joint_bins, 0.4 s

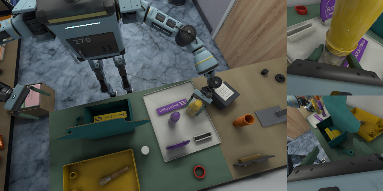R joints 115 76 -101 113 -52 46 -43, 453 -252 284, 32 75 -58, 92 -40 0, 110. L joints 71 60 -82 42 -22 62 -100, 555 512 59, 54 -66 -53, -77 -64 1, 72. Torso joints 504. Base. Camera 755 206 940, -37 4 -93, 18 98 -3

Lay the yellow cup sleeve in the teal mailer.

128 128 128 128 128 128 128 255 128 127 128 127 128 128 128 153 128 128 128 128
